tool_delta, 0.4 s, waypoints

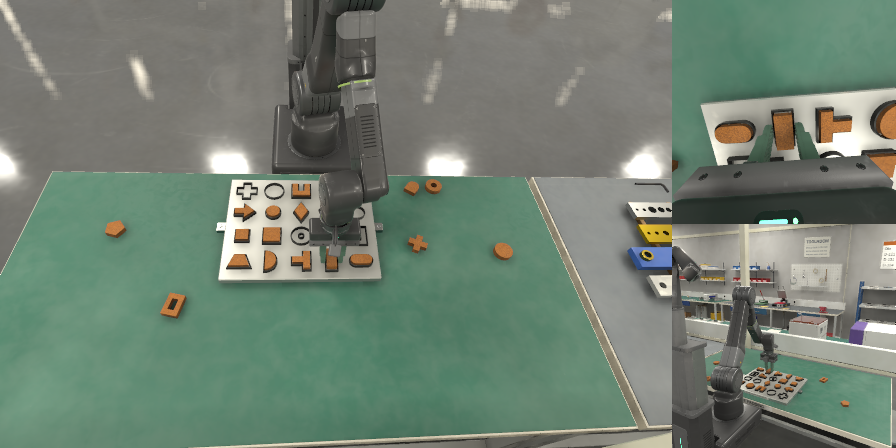R 48 813 498, 0 100 -7, -100 0 -6, 31. Base. Camera 853, 6 80 59, 100 -7 0

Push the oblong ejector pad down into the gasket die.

R501500485500496500500
